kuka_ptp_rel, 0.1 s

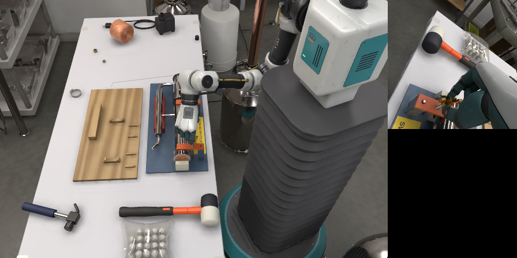R joints -4 8 117 39 -89 -50, 365 -162 871, 1 3 -100, 51 86 3, 4, tips 15 33 124, 15 60 126, 7 45 62, -10 43 56, -22 41 51. Torso joints 442. Base. Camera 678 594 1870, -26 -60 -76, -92 39 0

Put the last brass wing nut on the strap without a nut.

PTP_REL {A1 -0.01, A2 -0.08, A3 -0.37, A4 -0.06, A5 0.28, A6 -0.26}
GRIP(0.0)
